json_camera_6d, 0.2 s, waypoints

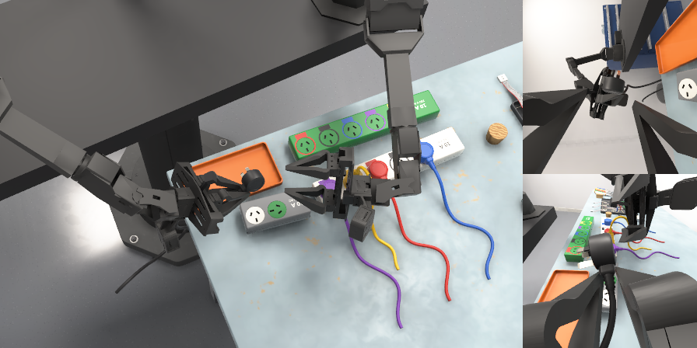R -36 35 1246, 83 -4 56, 45 63 -63, 15. L 53 12 1230, -100 -5 5, 0 69 72, 56. Camera 2094, 2 -42 -91
{"right": {"position": [-0.036, 0.035, 1.246], "rotation": [0.324, -0.774, -0.544, 0.453, 0.632, -0.629], "gripper": 0.015}, "left": {"position": [0.053, 0.012, 1.230], "rotation": [0.070, -0.722, 0.688, -0.002, 0.690, 0.724], "gripper": 0.056}}

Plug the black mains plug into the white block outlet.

{"right": {"position": [-0.033, 0.035, 1.241], "rotation": [0.309, -0.772, -0.555, 0.449, 0.633, -0.631], "gripper": 0.005}, "left": {"position": [0.034, 0.012, 1.231], "rotation": [0.079, -0.719, 0.691, -0.006, 0.693, 0.721], "gripper": 0.056}}
